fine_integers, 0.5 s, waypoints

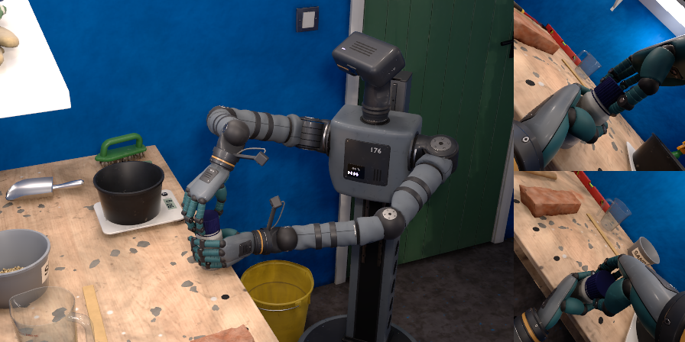R 552 -256 996, 1 0 -100, 93 -36 1, 46, tips 5 19 123, 24 79 125, 6 82 126, -12 75 122, -27 75 109. L 555 -293 951, 10 -100 1, -99 -10 -12, 19, tips 14 -27 122, 21 -69 123, 2 -53 122, -12 -58 120, -28 -68 108. Camera 1789 397 1868, -81 -35 -47, -39 92 0
55177,-25638,99585,25891,17741,118,4597,514,1944,12297,2408,7910,12531,576,8171,12596,-1247,7471,12167,-2727,7488,10946,55528,-29321,95113,12162,-12508,13745,1912,1383,-2692,12182,2068,-6871,12301,161,-5336,12220,-1240,-5800,11977,-2848,-6842,10835

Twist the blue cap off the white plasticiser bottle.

54829,-25888,99554,21252,23160,15,3097,1618,6566,10434,2086,5119,11832,565,5971,11991,-1237,6613,11950,-2721,7473,10945,55136,-29397,94847,11410,-12892,13021,423,1366,-6725,10417,2055,-5221,11904,525,-3939,11557,-1182,-5624,11927,-2814,-6538,10818
